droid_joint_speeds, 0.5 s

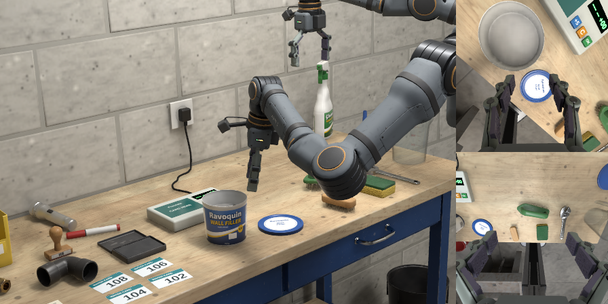R joints 103 -24 3 5 -105 24, 626 34 1251, 0 0 -100, 0 -100 0, 106. L joints 8 52 113 50 -102 -112, 471 391 1044, 20 6 -98, 77 -63 12, 58. Torso joints 818. Camera -772 1432 1643, 75 -58 -31, -63 -78 -5

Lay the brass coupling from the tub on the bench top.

[0.01, 0.00, -0.02, 0.01, 0.01, 0.00, 0.00, 0.33, -0.12, -0.51, -0.15, -0.15, -0.39, 0.55, 0.000]
